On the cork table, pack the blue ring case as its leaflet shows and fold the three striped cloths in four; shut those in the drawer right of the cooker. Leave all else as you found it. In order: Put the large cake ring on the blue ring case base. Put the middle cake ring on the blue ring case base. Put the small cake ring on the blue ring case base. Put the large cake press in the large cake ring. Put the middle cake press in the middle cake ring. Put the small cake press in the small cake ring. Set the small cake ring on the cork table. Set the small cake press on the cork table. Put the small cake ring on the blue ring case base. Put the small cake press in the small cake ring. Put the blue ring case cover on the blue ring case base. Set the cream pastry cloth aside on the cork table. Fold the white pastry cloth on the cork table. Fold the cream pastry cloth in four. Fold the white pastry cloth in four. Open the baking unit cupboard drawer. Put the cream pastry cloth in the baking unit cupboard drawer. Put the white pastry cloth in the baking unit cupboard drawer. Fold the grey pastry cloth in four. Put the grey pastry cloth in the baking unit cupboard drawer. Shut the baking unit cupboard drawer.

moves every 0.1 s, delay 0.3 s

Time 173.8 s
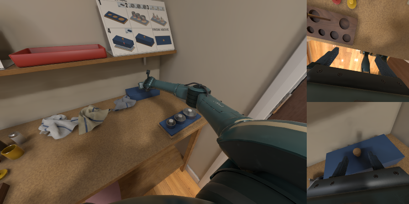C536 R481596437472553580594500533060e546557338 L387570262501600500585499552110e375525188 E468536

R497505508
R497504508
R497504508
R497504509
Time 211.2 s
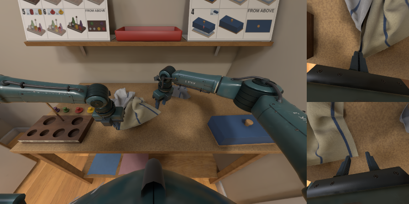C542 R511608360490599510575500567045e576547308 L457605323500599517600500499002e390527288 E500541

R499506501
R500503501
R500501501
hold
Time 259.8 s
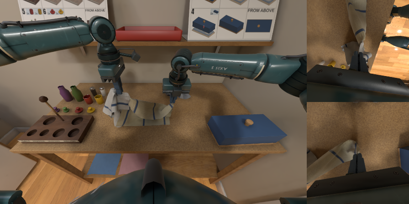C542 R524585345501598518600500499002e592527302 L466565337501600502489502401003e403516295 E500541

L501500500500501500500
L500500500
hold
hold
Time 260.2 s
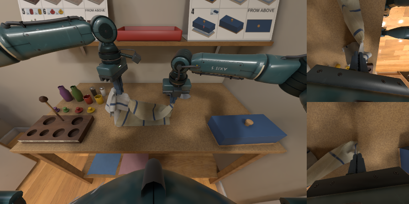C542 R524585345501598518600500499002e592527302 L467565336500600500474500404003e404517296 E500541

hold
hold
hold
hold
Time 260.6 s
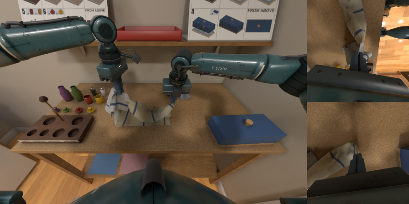C542 R524585345501598518600500499002e592527302 L467565336500600500473500404003e404517296 E500541

hold
hold
hold
hold
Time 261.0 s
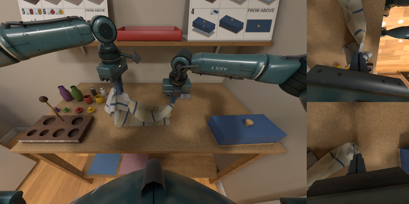C542 R524585345501598518600500499002e592527302 L467565336500600500473500404003e404517296 E500541

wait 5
R505497499499499506500 L500502501500498500500
R509495497498499511500 L499503501500496500500
R512494496497499513500 L499504501500496500500
R511494496497499513500 L498505501500496500500
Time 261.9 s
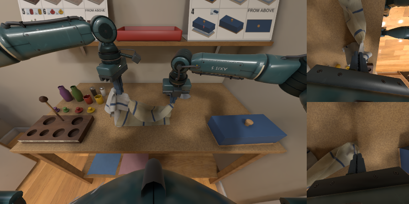C542 R525584345498598517600502500002e594528301 L467565336500600500474500403003e404517296 E500541

R511493497497499514500 L498505502500496500500
R512493497497499514500 L499504502500496500500
R512493496497499513500 L499504501500496500500
R511493496498499513500 L499504501500496500500
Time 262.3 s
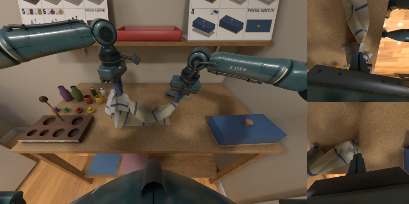C542 R530582343478597513598522501002e605532294 L466567337500600500481500402003e403518296 E500541

R511493496498498513500 L499504502500496500500
R512493496497498513500 L499504502500495500500
R512493497497499513500e515507484 L498505501500495500500
R511493497497499513500e514506484 L498504501500496500500
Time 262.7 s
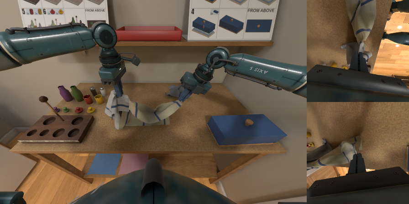C542 R534579342462592509592539501002e612535289 L466569337500600500486500401003e403519296 E500541

R511492496497499513500e513505483 L498504502500496500500
R512492496497499514500e513508484 L499505502500496500500
R512492496497499513500 L499505501500496500500
R511492497498499512500 L499504501500496500500e500497499
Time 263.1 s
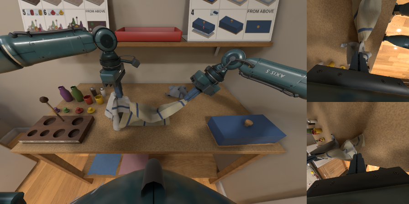C542 R540576340442582504582558501002e620539280 L465571338500600500494500400003e402520296 E500541

R507495498499499508500 L499503501500497500500
hold
hold
hold
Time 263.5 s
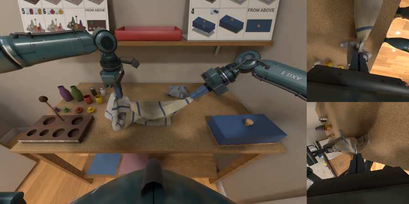C542 R544572339429571501571571500002e624542275 L464573338500600500499500400003e402519296 E500541

hold
hold
hold
R499500499
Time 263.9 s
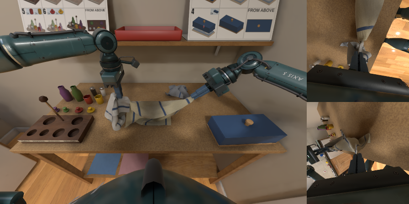C542 R544573339429571501571571500002e624542275 L464573339500600500499500400003e402519296 E500541

hold
hold
hold
R510500500
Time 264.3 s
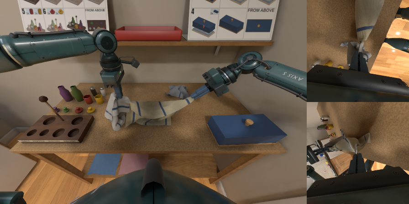C542 R544573338429571500571571500002e624542275 L464573339500600500499500400003e402519296 E500541

R518500500
R515500500
hold
hold
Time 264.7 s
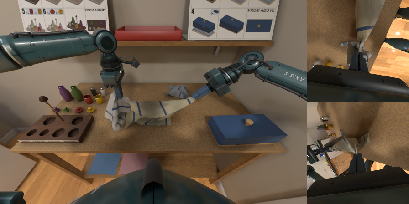C542 R548573338429571500571571500002e625542273 L464573339500600500499500400003e402519296 E500541

hold
hold
hold
R509500500
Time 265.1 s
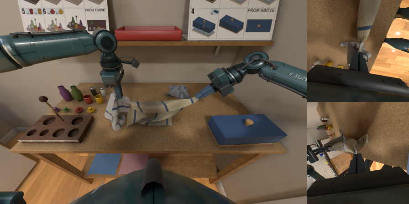C542 R549573338429571500571571500002e625542272 L464573339500600500499500400003e402519296 E500541

R517500500
R515500500
hold
hold
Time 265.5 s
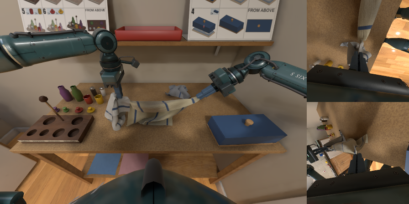C542 R553573338429571501571571500002e626542271 L464573339500600500499500400003e402519296 E500541

hold
hold
hold
hold
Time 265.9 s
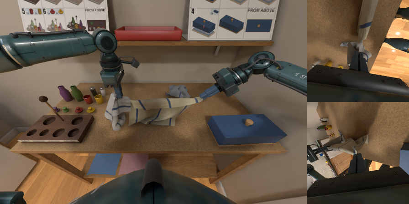C542 R554573338429571500571571500002e626542270 L464573339500600500499500400003e402519296 E500541

hold
hold
hold
R510500500
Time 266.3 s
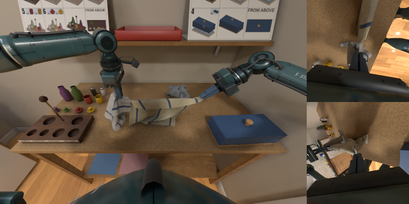C542 R554573338429571500571571500002e626542270 L464573339500600500499500400003e402519296 E500541

R518500500
R515499500
R506500500
hold
hold
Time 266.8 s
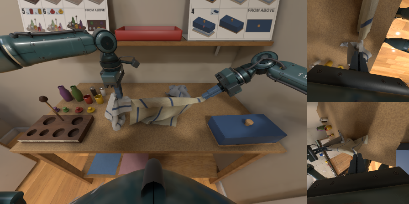C542 R558573338429570500570571500002e627542269 L465572339501600500499500400003e402519296 E500541

hold
R511500500
R519500500
R516500500
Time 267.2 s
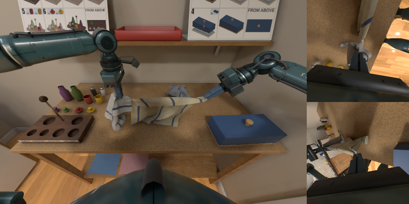C542 R559573338429570500570571500002e627542269 L465572338501600500499500400003e402519296 E500541

L497500500
R505500501
hold
hold
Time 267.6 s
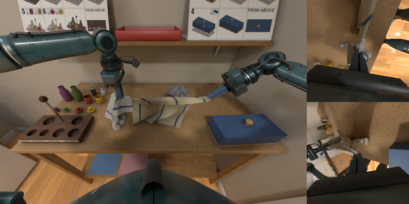C542 R563573338428570500570572500002e628542267 L465572338502600500499500400003e402519296 E500541

hold
hold
R514500501
R522500501
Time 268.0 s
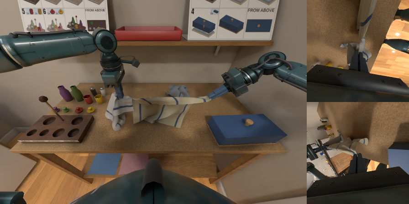C542 R563572338428570500570572500002e628542267 L465572338502600500499500400003e402519296 E500541

R519500500
hold
R508500501
hold
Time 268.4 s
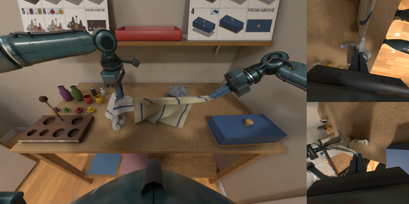C542 R567572338428569500569572500002e628543266 L466572338503600500499500400003e402519296 E500541

hold
hold
R517501501
R525501501
